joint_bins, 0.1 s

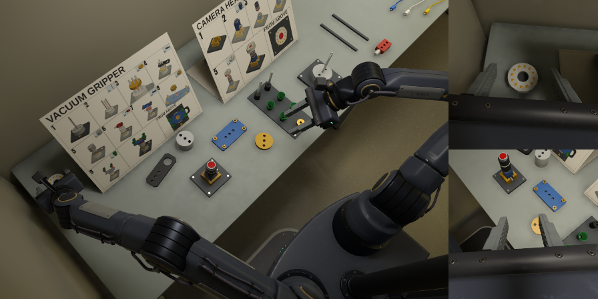R joints 87 38 110 123 141 -48 -20, 396 -162 215, 38 55 -74, 82 -57 0, 46. L joints 10 61 -26 52 58 23 113, 780 409 58, 77 -2 -64, -2 -100 0, 78. Torso joints 511. Base. Camera 221 344 1064, 26 -33 -91, -70 -71 6

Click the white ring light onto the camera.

128 128 128 128 128 128 128 107 128 128 128 128 128 128 128 182 128 128 128 128
